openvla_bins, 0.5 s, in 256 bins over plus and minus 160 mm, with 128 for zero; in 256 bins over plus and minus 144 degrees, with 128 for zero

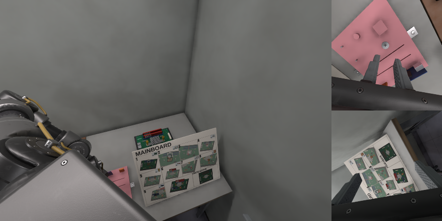R 262 417 497, -6 -22 97, -16 97 21, 110. L -292 370 691, 0 73 69, -85 -37 38, 29. Base. Head 34 43. Camera 1625, 0 -73 -69

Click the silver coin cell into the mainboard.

128 128 128 128 128 128 255 127 150 134 128 127 127 67 128 128 128 128 128
